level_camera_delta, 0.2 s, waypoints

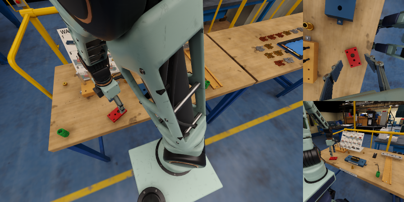R -179 532 315, 0 100 1, 72 0 -69, 84. Base. Camera 624, 0 85 53, 100 0 0

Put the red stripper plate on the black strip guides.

R486524491499496501500
